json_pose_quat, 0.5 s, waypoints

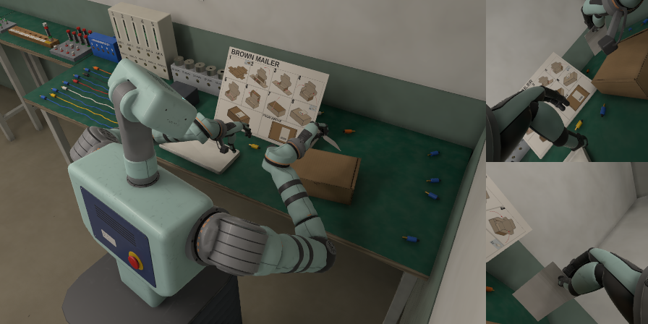R 616 -107 209, 81 -18 -56, 56 -10 83, 0, tips 13 37 103, 18 44 104, 3 43 105. L 477 110 158, 28 -3 -96, -96 7 -28, 59, tips 13 -4 105, 18 -75 105, 4 -75 105. Base. Camera -262 -565 1037, 53 48 -70, 63 -77 -5
{"right": {"position": [0.616, -0.107, 0.209], "rotation": [0.368, 0.683, 0.562, 0.288], "gripper": 0.000, "thumb": [0.013, 0.037, 0.103], "index": [0.018, 0.044, 0.104], "middle": [0.003, 0.043, 0.105]}, "left": {"position": [0.477, 0.110, 0.158], "rotation": [0.092, -0.675, 0.724, -0.107], "gripper": 0.059, "thumb": [0.013, -0.004, 0.105], "index": [0.018, -0.075, 0.105], "middle": [0.004, -0.075, 0.105]}, "base": [0.000, 0.000, 0.000]}

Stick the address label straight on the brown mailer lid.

{"right": {"position": [0.615, -0.110, 0.208], "rotation": [0.365, 0.680, 0.565, 0.291], "thumb": [0.017, 0.065, 0.086], "index": [0.016, 0.020, 0.089], "middle": [0.005, 0.029, 0.097]}, "left": {"position": [0.480, 0.106, 0.159], "rotation": [0.085, -0.676, 0.724, -0.111], "thumb": [0.013, -0.003, 0.105], "index": [0.018, -0.074, 0.105], "middle": [0.004, -0.074, 0.105]}}
